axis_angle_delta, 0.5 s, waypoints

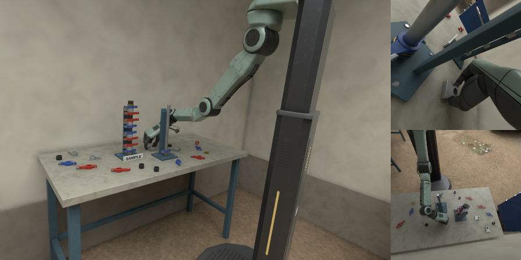R 742 -48 762, 36 -9 -93, 25 97 0, 13, tips 20 34 148, 20 80 150, 8 52 86, -14 48 76. Base. Camera -264 945 1205, 54 -81 -21, -82 -57 9

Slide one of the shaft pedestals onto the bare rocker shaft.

position: 0.0 0.0 2.3; gripper: 0.0; thumb: 0.2 2.8 -0.9; index: 0.4 -2.6 -0.9; middle: 0.0 0.0 -0.6; ring: 0.0 0.1 -0.5
